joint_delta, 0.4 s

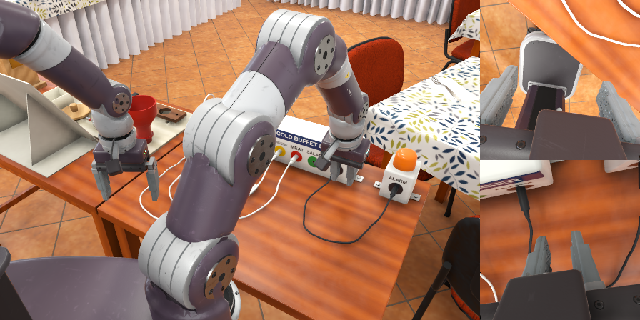R joints 37 34 15 89 3 28 -10, 463 -481 84, 22 -13 -97, -50 -87 0, 27. L joints -34 19 9 114 0 38 34, 351 -9 124, 0 0 -100, 0 -100 0, 94. Torso joints 625. Base. Camera -280 -277 674, 81 4 -59, 4 -100 -2

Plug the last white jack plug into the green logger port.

R356445497625412435716500 L500486528484500501500500 T501 B500500500
